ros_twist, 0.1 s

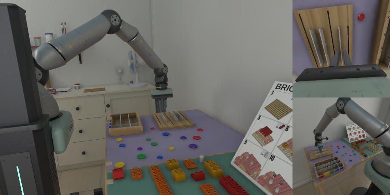R 308 -550 64, 0 0 -100, 8 100 0, 15. Base. Camera -727 -252 369, 96 -19 -21, -21 -98 -6

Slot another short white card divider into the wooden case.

twist: {linear: {x: -0.027, y: -0.001, z: -0.029}, angular: {x: 0.00, y: 0.00, z: 0.00}}
gripper: {position: 0.015}
cmd_vel: {linear: {x: 0.000, y: 0.000}, angular: {z: 0.00}}
